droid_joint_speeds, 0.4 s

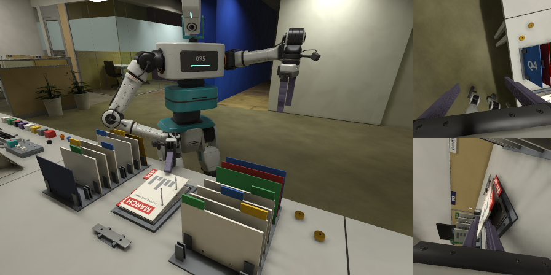R joints -2 38 -64 108 -67 -88 14, 404 -280 55, 89 -44 -15, -16 1 -99, 19. L joints 101 36 -88 83 -82 100 -103, 520 200 302, 0 0 -100, 49 -87 0, 128. Torso joints 384. Base. Camera 1130 -510 512, -81 45 -38, 48 87 1

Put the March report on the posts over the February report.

[-0.09, 0.30, -0.03, 0.41, -0.03, 0.02, -0.28, 0.79, 0.00, -0.01, 0.00, -0.01, 0.00, 0.00, 0.00, 0.00, 0.000, 0.000, 0.000, 0.000]
